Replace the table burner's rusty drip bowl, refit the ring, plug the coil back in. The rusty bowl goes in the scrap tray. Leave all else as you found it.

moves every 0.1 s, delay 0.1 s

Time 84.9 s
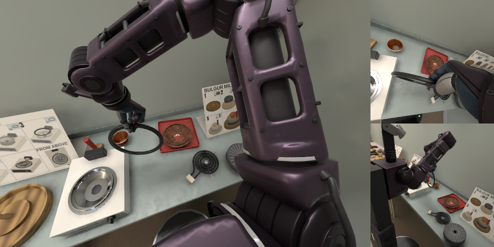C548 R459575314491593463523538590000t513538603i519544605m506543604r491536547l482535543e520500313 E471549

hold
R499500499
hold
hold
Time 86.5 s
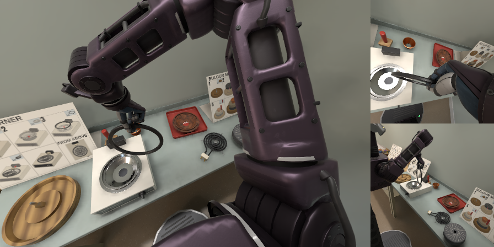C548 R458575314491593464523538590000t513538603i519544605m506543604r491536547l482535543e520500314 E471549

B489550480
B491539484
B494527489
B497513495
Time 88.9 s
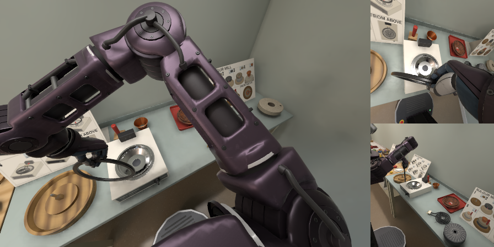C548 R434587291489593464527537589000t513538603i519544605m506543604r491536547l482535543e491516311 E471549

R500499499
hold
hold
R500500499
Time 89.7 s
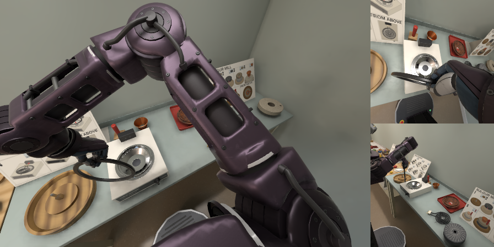C548 R434587291489593464527537589000t513538603i519544605m506543604r491536547l482535543e491516311 E471549

hold
R501499499
hold
hold
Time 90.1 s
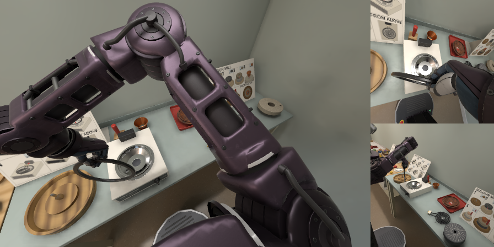C548 R434587291489593464527537589000t513538603i519544605m506543604r491536547l482535543e491516311 E471549

hold
R500507500e498509504
R500514500e497515507
R501520500e496518508
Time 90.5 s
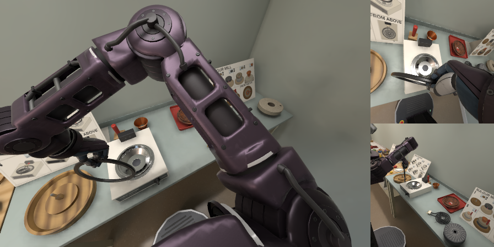C548 R434590291489593464527537589000t513538603i519544605m506543604r491536547l482535543e491519312 E471549

R501520502e497519508
R504518510e502515509
R506514519e508505508
R509509528e512492505
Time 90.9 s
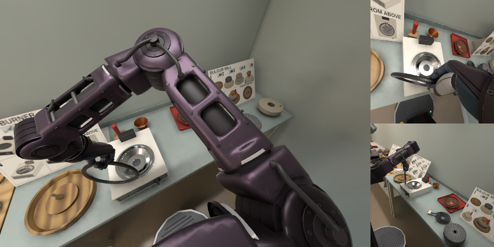C548 R435597295489593464527537589000t513538603i519544605m506543604r491536547l482535543e492524315 E471549

R510507531501500500500e511486501
R510508533e511487501
R510511533502500499500e510496505
R510514534503500499500e509504508
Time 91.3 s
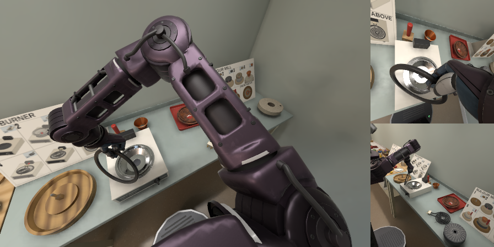C548 R439600307490593465527537589000t513538603i519544605m506543604r491536547l482535543e496520317 E471549

R510517533504500499500e508511510
R509520532505500499500e507516511
R509522530506500499500e504518510
R508525527507500498500
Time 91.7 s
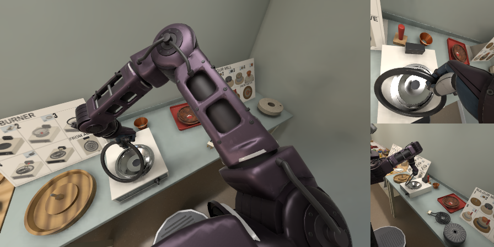C548 R443608320491595470527531591000t513538603i519544605m506543604r491536547l482535543e499525320 E471549

R507526524507500498500
R506526521507500498500
R506525519507500498500
R505524516507500499500e497520504
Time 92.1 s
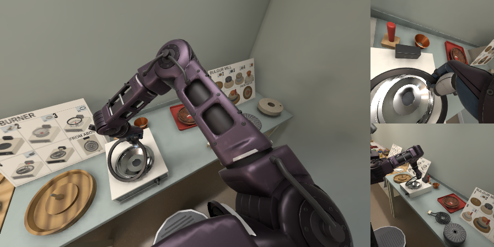C548 R445618329494597478528523593000t513538603i519544605m506543604r491536547l482535543e498532322 E471549

R504523513506500499500e500524506
R504521510505500499500e501525506
R503519508504500499500e501520504
R502516506504500499500
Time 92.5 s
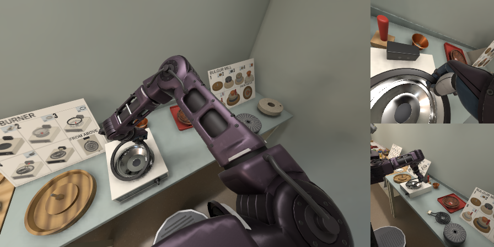C548 R447626334496599484528516595000t513538603i519544605m506543604r491536547l482535543e498540324 E471549

R501514505
R501513503503500499500
R501512503503500499500
R501507502
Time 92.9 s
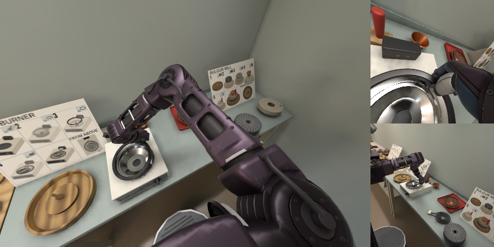C548 R448632336497599488528513595000t513538603i519544605m506543604r491536547l482535543e496544324 E471549

hold
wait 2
R501500501t501504498i500498499m500498499
R501500502t499500500i500499500m500499500
R502500504t500498500i500502500m500502500
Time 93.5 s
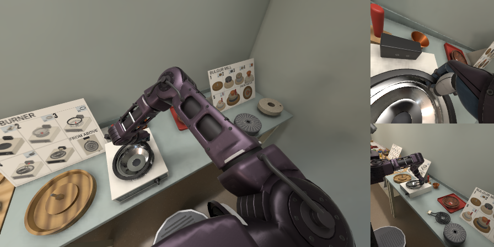C548 R448632336497599489528512595000t513537603i519544605m506543604r491536547l482535543e496545324 E471549

R501499504t500497500i500505500m500505500
R501499504t500490500i500511500m500511500r500500501l500500501
R501499503t500478500i500518501m500519502r501497503l501498502
R501499502t500476500i500516501m500517502r500499505l501498504
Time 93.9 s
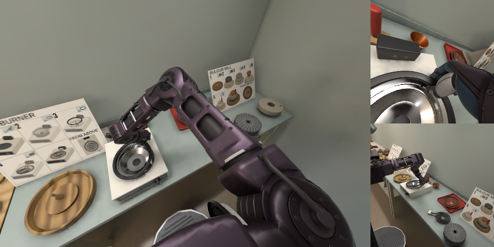C548 R448632338497599489528512595009t513529604i519551605m506550604r491536547l481535543e497545324 E471549

R501499501t500478498r500499503l500499503
R500500501t500494500r500500502l500500502
Rt500503501r500500502l500501503
R500500500t500506501
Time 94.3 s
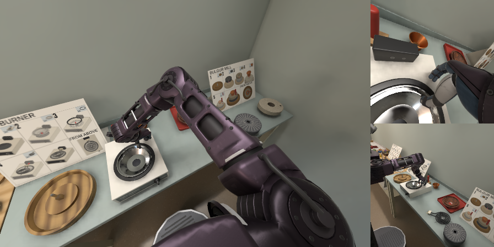C548 R448632339497599489528512595044t513508604i519564606m506565605r492534551l482533546e497545324 E471549

hold
Rt500502500r500500502l500500501
hold
Rr500500502
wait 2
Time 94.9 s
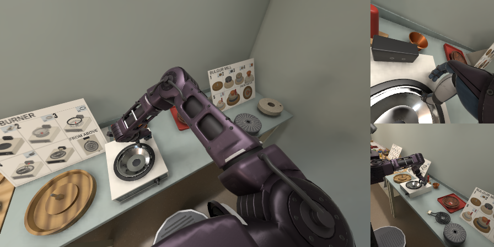C548 R449632339497599489528512595039t513513605i519565606m506565605r492534555l482534549e497545324 E471549

R500491498t500489500i501512500m500512500
R502482499t500488500i501513500m500513500
R512474500500496502500
R525473501500492503500e540480515
R542480503500486505500e557482519
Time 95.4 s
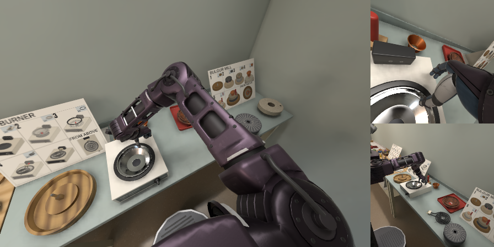C548 R451626339496599489526512596062t512502605i520577606m506577606r492534555l482534549e505539327 E471549

R553491505499483506500e570489519
R558498505498480507500e582501516
R559500504498480508500e594516510
R559500504499480508500e601528500
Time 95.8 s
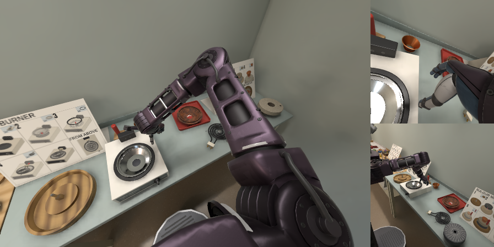C548 R470622341491599486502514599064t513501605i520577606m506578605r492534555l482534549e534539333 E471549

R559500505500480507500e603531487
R560500505500480507500e600529474
R560500505499480507500
R560499505499480507500
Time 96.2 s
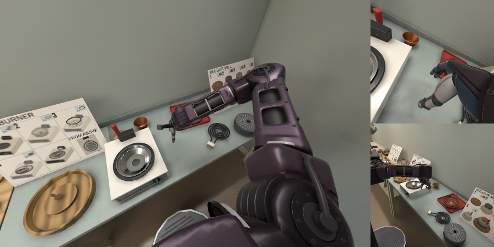C548 R491621343485597482475514596064t513501605i520577606m506578605r492534555l482534549e570548325 E471549

R559500505499480507500
R559500506499480507500
R558501506499480507500
R556502506500480507500
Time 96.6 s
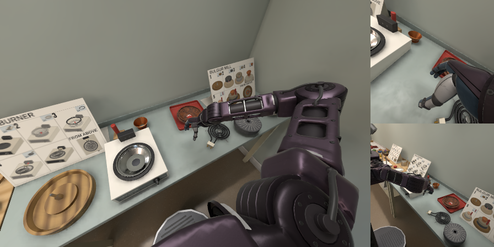C548 R514622345482595476450512586064t513501605i520577606m506578605r492534555l482534549e592551307 E471549

R553505506500480507500
R548513505499479507500
R540522504499479508500
R529534503500481507500
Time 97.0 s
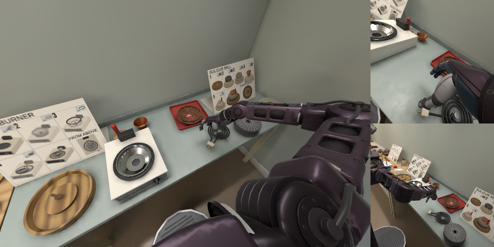C548 R533625347479593470429507570064t513501605i520577606m506578605r492534555l482534549e598554299 E471549

R518541503501483506500
R508539501500487504500
R502530501500491503500e483514517
R499517499500495502500e493516505
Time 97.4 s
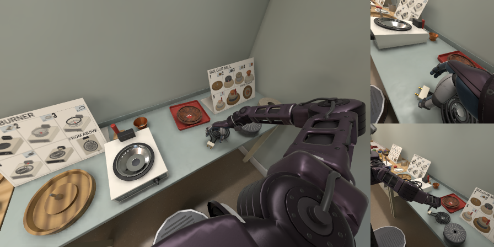C548 R540639347479591466417501555064t513501605i520577606m506578605r492534555l482534549e591556307 E471549

hold
hold
hold
hold
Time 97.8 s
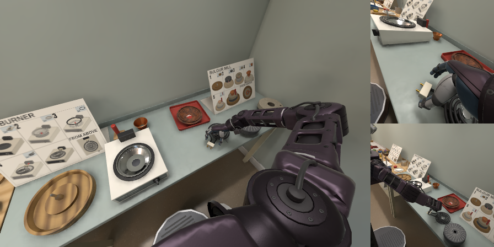C548 R540642347478591465415500553064t513501605i520577606m506578605r492534555l482534549e591560307 E471549

hold
hold
R499499500
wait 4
Rt500499500i499502500r500500501
Rt500495500i499505500m499503500r500497508l501498504
Rt500492500i498508500m498508500r499508532l502498519
Rt500490499i498509499m498511500r497532545l498516538
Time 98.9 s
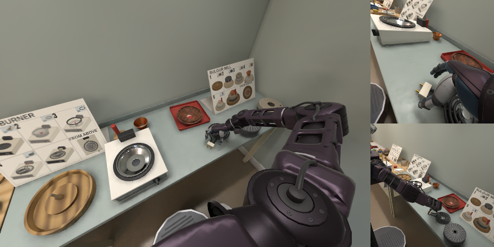C548 R540642347478591465415500553069t512498605i520581606m505579605r492532560l482532551e591559307 E471549

Ri498506499r498554538l494547536
Ri499503499m499505500r499548518l493554519
Rr500525502l496541499
Rr500512498l500513496
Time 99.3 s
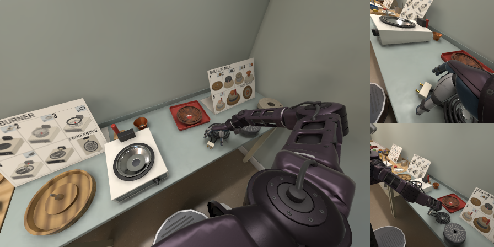C548 R540642347478591465415500553081t512490603i518589604m503589606r489582604l477577591e591559307 E471549

R499500499t500507501i500496501m500496500r500500498l500497501
R498503499502501499500t500514501i500488501m500488500r500491499l500491504
R496507499504502498500i500487501l500497501
R495511499505503497500t500505500i500490500m500489500r500495500l500497501
